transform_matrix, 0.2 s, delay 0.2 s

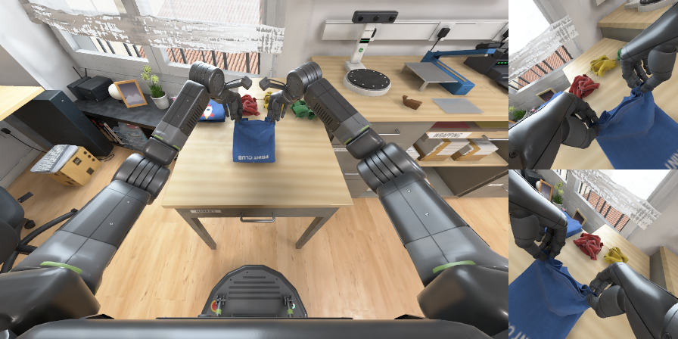R 667 -69 898, -8 15 -99, 98 19 -5, 0, tips 16 44 122, 21 57 125, 4 55 124, -12 53 122, -27 55 109. L 667 62 901, -8 -15 -99, -98 19 5, 0, tips 16 -43 122, 20 -59 125, 4 -58 124, -12 -55 122, -28 -57 109. Base. Head 0 49. Camera 113 0 1324, 59 0 -81, 0 -100 0
right matrix: -0.183 0.980 -0.082 0.667 0.969 0.193 0.152 -0.069 0.165 -0.052 -0.985 0.898; gripper: 0.000; thumb: 0.016 0.044 0.122; index: 0.021 0.057 0.125; middle: 0.004 0.055 0.124; ring: -0.012 0.053 0.122; little: -0.027 0.055 0.109
left matrix: -0.177 -0.981 -0.079 0.667 -0.971 0.187 -0.150 0.062 0.162 0.050 -0.986 0.901; gripper: 0.000; thumb: 0.016 -0.043 0.122; index: 0.020 -0.059 0.125; middle: 0.004 -0.058 0.124; ring: -0.012 -0.055 0.122; little: -0.028 -0.057 0.109
base: 0.000 0.000 0.000
head: 0.001 0.850

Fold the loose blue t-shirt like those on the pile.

right matrix: -0.166 0.981 -0.104 0.683 0.971 0.181 0.154 -0.068 0.169 -0.075 -0.983 0.865; thumb: 0.017 0.053 0.118; index: 0.020 0.050 0.123; middle: 0.004 0.053 0.123
left matrix: -0.164 -0.981 -0.105 0.683 -0.972 0.179 -0.151 0.063 0.166 0.077 -0.983 0.868; thumb: 0.017 -0.052 0.119; index: 0.020 -0.050 0.122; middle: 0.004 -0.056 0.123; ring: -0.012 -0.056 0.122
